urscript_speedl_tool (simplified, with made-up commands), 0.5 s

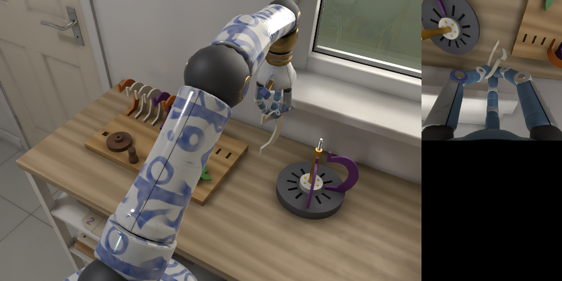R 146 615 771, 2 100 0, -59 1 81, 1, tips 0 -10 146, 6 6 145, -5 6 145. Base. Camera 816, -1 68 73, 100 2 0

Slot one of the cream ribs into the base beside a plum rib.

speedl(in_tool([-0.133, -0.233, 0.018, 0.05, -0.01, 0.56]), a=5)
rq_move(231)
set_thumb([0.000, 0.000, 0.000])
set_index([0.004, -0.002, 0.000])
set_middle([-0.002, -0.002, 0.000])
set_base([0.000, 0.000, 0.000])
